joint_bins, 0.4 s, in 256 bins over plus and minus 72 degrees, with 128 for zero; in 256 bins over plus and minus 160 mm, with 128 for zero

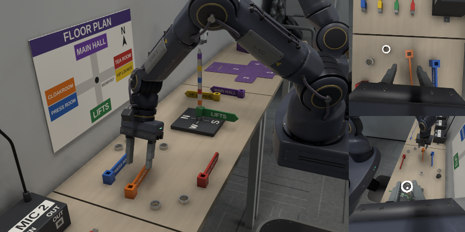R joints -10 33 -5 81 27 80 71, 474 -53 1078, -24 66 -71, 94 34 0, 28. L joints 25 42 14 97 -64 52 -60, 479 378 839, 1 30 -95, 100 -4 0, 52. Torso joints 518. Base. Camera 17 1063 1381, 41 -80 -44, -90 -44 -4

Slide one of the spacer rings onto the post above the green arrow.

128 128 128 128 128 128 128 3 137 132 131 116 136 131 124 120 128 128 128 128
